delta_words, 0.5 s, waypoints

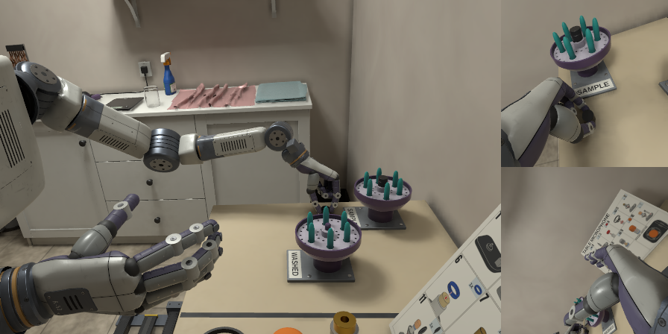R -108 220 361, 54 -15 83, 84 6 -54, 96, tips 15 -12 123, 21 106 124, 4 106 125, -13 107 122, -28 104 102. L 159 522 855, 2 94 -35, -100 0 -6, 8, tips 15 -29 124, 16 -60 125, 6 -44 71, -10 -40 63, -21 -39 57. Camera 543, -3 42 91, 100 7 0

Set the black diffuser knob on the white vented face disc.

R right 0 L left 5 up 67 near 28 cw 1 close 8t502483495i503516494m500500495r500500495l500499496
